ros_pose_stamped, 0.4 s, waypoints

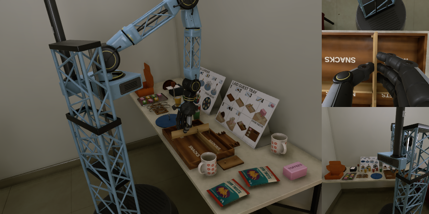R 360 -217 86, -25 8 -97, 47 88 -4, 0, tips 0 -13 175, 30 10 177, 0 10 178, -30 11 178. Base. Camera -603 -1088 822, 62 68 -40, 70 -71 -12
pose: {position: {x: 0.3595, y: -0.2170, z: 0.0865}, orientation: {x: -0.242, y: -0.961, z: -0.011, w: 0.131}}
gripper: {position: 0.0000}
thumb: {thumb_x: 0.0000, thumb_y: -0.0126, thumb_z: 0.1749}
index: {index_x: 0.0303, index_y: 0.0102, index_z: 0.1772}
middle: {middle_x: 0.0000, middle_y: 0.0102, middle_z: 0.1780}
ring: {ring_x: -0.0303, ring_y: 0.0106, ring_z: 0.1784}
base: {forward: 0.0000, left: 0.0000, turn_left: 0.000}

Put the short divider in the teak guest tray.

pose: {position: {x: 0.3572, y: -0.2191, z: 0.0794}, orientation: {x: -0.237, y: -0.965, z: -0.058, w: 0.101}}
thumb: {thumb_x: 0.0000, thumb_y: 0.0126, thumb_z: 0.1625}
index: {index_x: 0.0303, index_y: -0.0056, index_z: 0.1694}
middle: {middle_x: 0.0000, middle_y: -0.0079, middle_z: 0.1699}
ring: {ring_x: -0.0303, ring_y: -0.0054, ring_z: 0.1704}
